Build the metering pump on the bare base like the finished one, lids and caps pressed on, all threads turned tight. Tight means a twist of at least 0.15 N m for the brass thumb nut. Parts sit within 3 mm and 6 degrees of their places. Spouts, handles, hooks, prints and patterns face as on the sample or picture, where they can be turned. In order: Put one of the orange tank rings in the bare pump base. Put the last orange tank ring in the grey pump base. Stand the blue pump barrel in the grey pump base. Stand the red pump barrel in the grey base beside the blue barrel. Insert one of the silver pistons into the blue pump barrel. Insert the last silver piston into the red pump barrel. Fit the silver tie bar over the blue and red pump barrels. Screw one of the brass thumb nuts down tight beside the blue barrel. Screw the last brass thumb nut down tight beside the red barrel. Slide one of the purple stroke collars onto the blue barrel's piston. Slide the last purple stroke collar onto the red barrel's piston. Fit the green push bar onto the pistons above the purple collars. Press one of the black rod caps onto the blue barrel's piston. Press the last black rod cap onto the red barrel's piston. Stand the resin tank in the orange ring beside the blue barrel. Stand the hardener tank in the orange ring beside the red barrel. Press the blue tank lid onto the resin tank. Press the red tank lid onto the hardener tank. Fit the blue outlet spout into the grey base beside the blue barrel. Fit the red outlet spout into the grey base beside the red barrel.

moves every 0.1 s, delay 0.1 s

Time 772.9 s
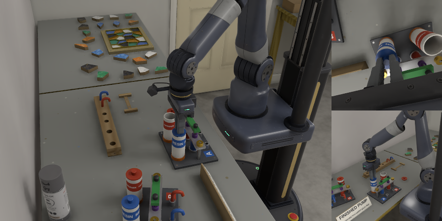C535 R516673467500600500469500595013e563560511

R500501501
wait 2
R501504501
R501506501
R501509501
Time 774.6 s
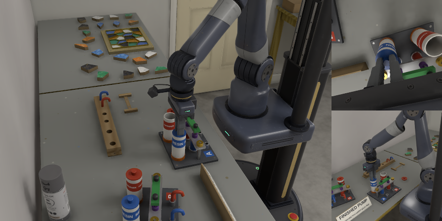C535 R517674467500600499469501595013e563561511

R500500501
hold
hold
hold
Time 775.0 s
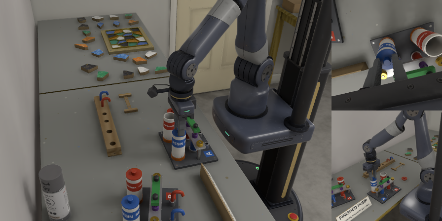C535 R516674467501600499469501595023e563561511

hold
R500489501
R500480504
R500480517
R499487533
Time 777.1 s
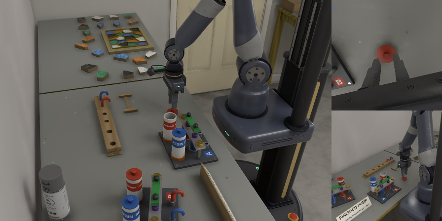C535 R512693532500600500469500595027e553561531

R500501500
R501506500
R501512500
R500514500
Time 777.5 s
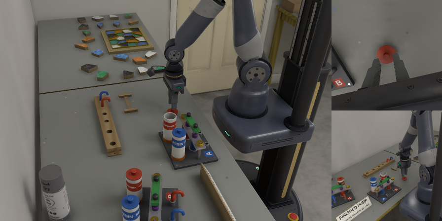C535 R512695532500600500469500595027e550562531

R500513500
R501508500
hold
hold
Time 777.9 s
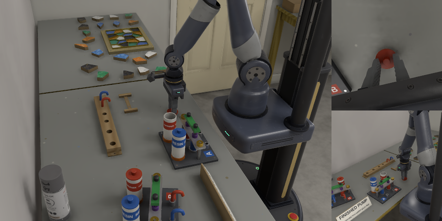C535 R512700532500600500469500595027e546564531

R500500501500500500480
hold
hold
hold
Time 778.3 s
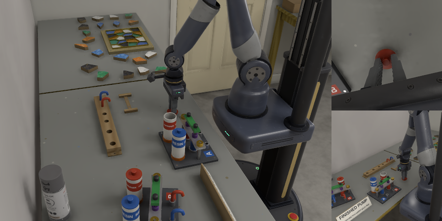C535 R512700533500600500469500595013e546564531

hold
hold
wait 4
R500489498
R500478494
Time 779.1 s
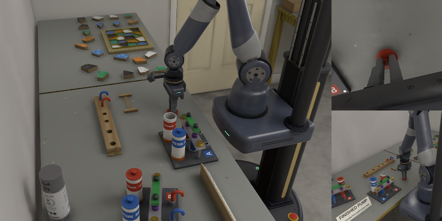C535 R512698532500600500469500595013e548563531

R499471481
R497467468
R496464461
R497463459
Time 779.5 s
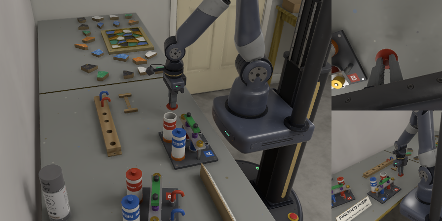C535 R511682518500600501469499595013e562559527

R497464458
R496467457
R496475453
R496485453
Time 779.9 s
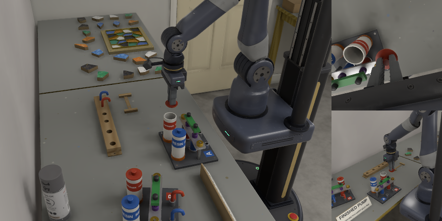C535 R510670501500600501469499595013e570557524

R496497463
R498507477
R499507489
hold
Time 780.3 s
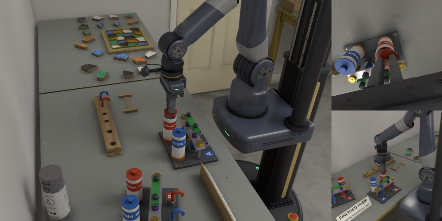C535 R509671489500600500469500595013e566558520

hold
hold
R500501501
R500502501
R500504501
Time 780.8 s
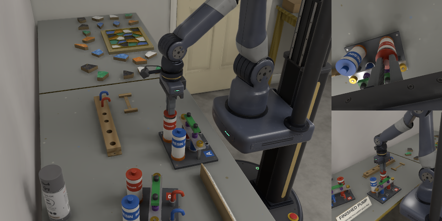C535 R509671489500600500469500595013e566558520

R500504501
R500504501
R500504500
R500503500
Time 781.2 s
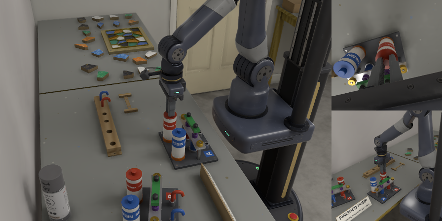C535 R509673490500600500469500595013e564559520

hold
R500501501
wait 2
R500504501
R500507501
R501509501
R501512501
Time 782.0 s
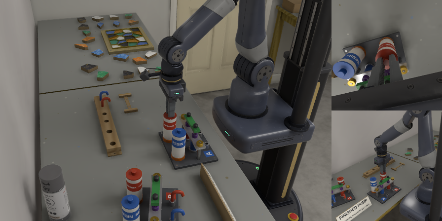C535 R509674489500600500469500595013e564559519

R501515501
R501516501
R501516501
R501516501
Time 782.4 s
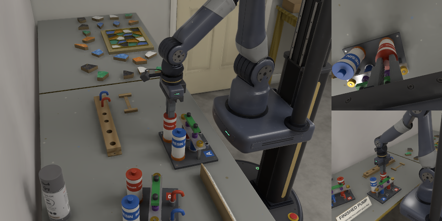C535 R509674490499600500469500595013e564559519

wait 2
R501512501
R500508501
R500504501
R500501501500501499510
